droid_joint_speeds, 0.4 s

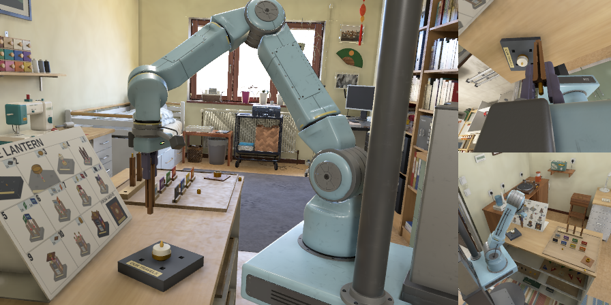R joints 12 32 59 113 -52 64 37, 435 229 191, 0 -1 -100, 19 -98 1, 15. Torso joints 564. Base. Camera -179 821 413, 54 -82 -19, -83 -56 4

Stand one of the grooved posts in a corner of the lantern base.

[-0.37, -0.15, 0.08, 0.25, 0.13, -0.19, 0.76, 1.00, -0.002, 0.000, 0.000, 0.000]
